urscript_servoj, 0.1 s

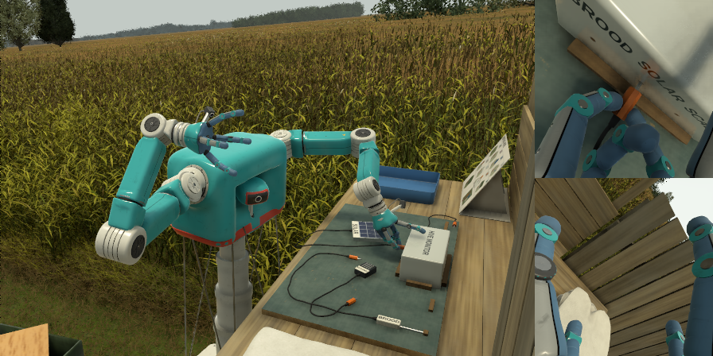R joints 32 78 53 137 -94 89 -61, 315 -373 498, 97 23 -7, 24 -95 18, 126, tips 0 -73 123, 72 0 123, 0 72 123, -72 0 123. L joints 88 45 -90 99 -122 69 89, 570 160 64, 54 6 -84, 83 10 54, 67, tips 0 98 106, 11 0 123, 0 17 79, -10 0 123. Torso joints 450. Base. Camera 964 -1226 783, -52 79 -33, 84 55 0
servoj([0.5602, 1.3541, 0.9188, 2.3974, -1.6480, 1.5519, -1.0703]) # right
rq_move(0) # right
set_thumb([0.000, -0.073, 0.123]) # right
set_index([0.072, 0.000, 0.123]) # right
set_middle([0.000, 0.072, 0.123]) # right
set_ring([-0.072, 0.000, 0.123]) # right
servoj([1.5392, 0.7929, -1.5668, 1.7281, -2.1245, 1.1998, 1.5465]) # left
rq_move(119) # left
set_thumb([0.000, 0.098, 0.106]) # left
set_index([0.011, 0.000, 0.123]) # left
set_middle([0.000, 0.017, 0.079]) # left
set_ring([-0.010, 0.000, 0.123]) # left
set_torso([0.450])
set_base([0.000, 0.000, 0.0000])

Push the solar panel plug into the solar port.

servoj([0.5598, 1.3542, 0.9154, 2.3969, -1.6501, 1.5497, -1.0706]) # right
servoj([1.5379, 0.7910, -1.5674, 1.7168, -2.1274, 1.1951, 1.5403]) # left
rq_move(118) # left
set_thumb([0.000, 0.098, 0.105]) # left
set_index([-0.006, 0.000, 0.113]) # left
set_ring([0.006, 0.000, 0.114]) # left
set_base([0.000, 0.000, -0.0001])
